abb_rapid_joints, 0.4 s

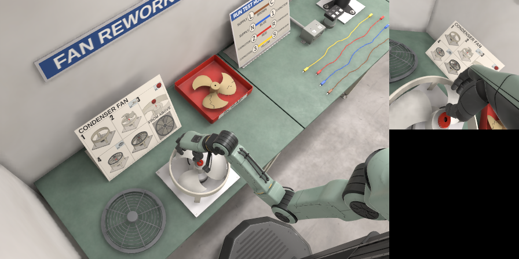R joints -15 10 115 1 -88 -2, 585 160 153, 0 0 -100, 95 30 0, 41, tips 20 31 148, 27 92 150, 5 92 150, -16 92 146. Torso joints 771. Base. Camera 204 535 1406, 33 -33 -89, -64 -77 5
MoveAbsJ [-14.9,9.6,115.3,1.5,-88.2,-1.9], vmax, fine, tool0;
g_MoveTo 41.2;
Set_thumb [20.1,31.3,147.6];
Set_index [27.4,91.6,150.4];
Set_middle [5.4,91.7,149.8];
Set_ring [-15.9,92.1,145.6];
Set_torso [770.9];
Set_base [0.0,0.0,0.0];

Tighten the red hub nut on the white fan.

MoveAbsJ [-11.5,6.9,118.7,3.6,-88.8,-5.0], vmax, fine, tool0;
g_MoveTo 49.1;
Set_thumb [16.7,22.6,148.5];
Set_base [0.1,0.0,0.0];
